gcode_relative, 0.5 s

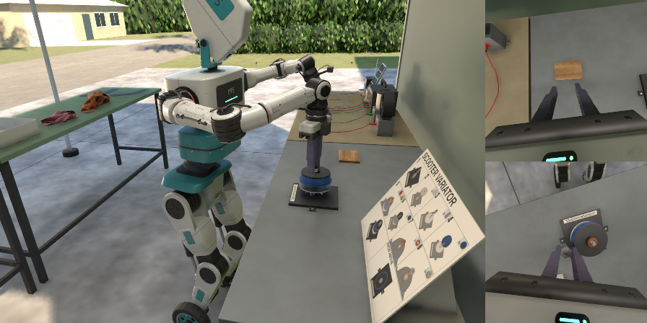R 518 -129 155, 0 0 -100, 20 98 0, 26. L 449 353 191, 41 11 -91, 27 -96 0, 46. Base. Camera 781 -1136 625, -43 81 -40, 89 45 -3

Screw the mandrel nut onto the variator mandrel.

T1 G91 G1 X-9.1 Y55.4 Z3.8 A-0.1 B0.0 C18.2 S0.0
